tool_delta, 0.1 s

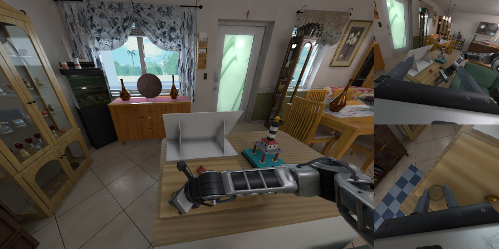R -43 451 292, -50 79 35, 57 0 82, 35. L -308 96 178, 82 7 57, 56 5 -82, 110. Base. Camera 494, 0 45 89, 100 0 0

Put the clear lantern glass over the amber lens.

R509513478498500502491 L500500500 B500500500
